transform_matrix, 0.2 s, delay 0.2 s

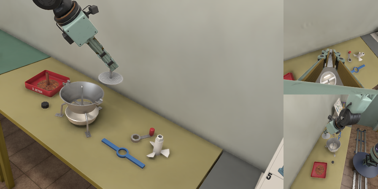R 757 113 241, 56 -29 -78, -47 -88 -1, 12. Camera 71 -470 714, 71 44 -55, 59 -80 12
matrix: 0.683 -0.473 0.557 0.757 -0.373 -0.881 -0.290 0.113 0.628 -0.010 -0.778 0.241; gripper: 0.012

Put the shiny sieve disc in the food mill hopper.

matrix: 0.682 -0.486 0.547 0.675 -0.377 -0.874 -0.306 0.148 0.627 0.002 -0.779 0.255; gripper: 0.000
